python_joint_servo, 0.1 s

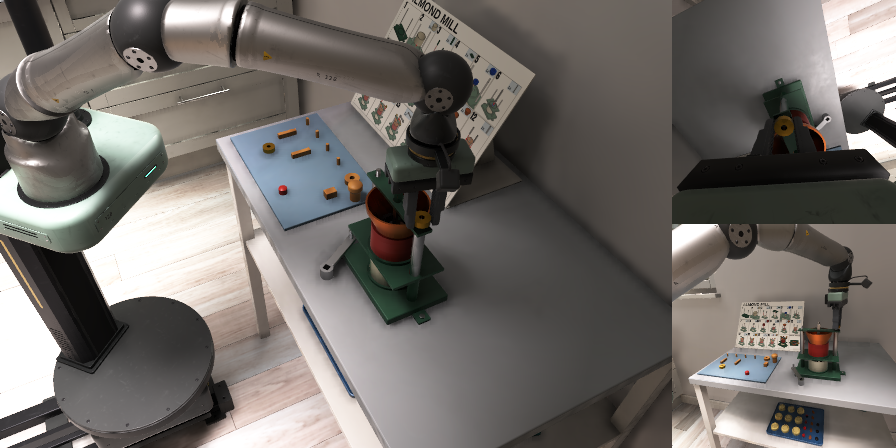R joints 9 53 26 52 -21 79 -110, 716 21 209, 0 0 -100, -86 -52 0, 27. Torso joints 491. Camera 821 -591 806, -26 66 -71, 93 36 -1
arm.servo_j([0.165, 0.917, 0.456, 0.912, -0.366, 1.382, -1.918])
arm.gripper.move(0.027)
torso.move(0.491)

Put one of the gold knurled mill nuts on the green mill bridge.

arm.servo_j([0.152, 0.913, 0.425, 0.912, -0.340, 1.375, -1.765])
arm.gripper.move(0.000)
